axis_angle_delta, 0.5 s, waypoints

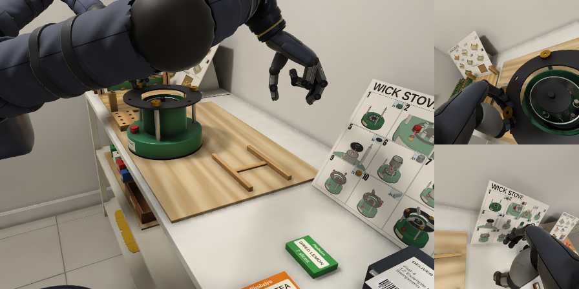R 610 -331 260, 0 1 -100, 77 -64 -1, 56, tips 15 11 124, 24 82 125, 6 82 126, -10 40 66, -21 39 60. L 453 165 185, 1 0 -100, -89 -46 -1, 17, tips 15 -30 124, 24 -60 125, 6 -64 125, -10 -43 56, -22 -42 51. Base. Camera 103 -832 479, 49 76 -43, 85 -53 2

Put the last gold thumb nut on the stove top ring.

right position: 0.0 0.1 0.1; rotation: -0.84 -0.52 -0.17 0.1; thumb: 0.0 0.0 0.0; index: 0.0 0.0 0.0; middle: 0.0 0.0 0.0; little: 0.0 0.0 0.0
left position: -0.2 0.2 0.0; rotation: -0.01 0.00 -1.00 54.4; gripper: 0.2; thumb: 0.0 -1.3 -0.3; index: -0.1 0.7 -0.2; middle: 0.0 0.6 -0.2; ring: 0.0 0.1 0.0; little: 0.0 0.0 0.0
base: 0.0 0.0 0.0
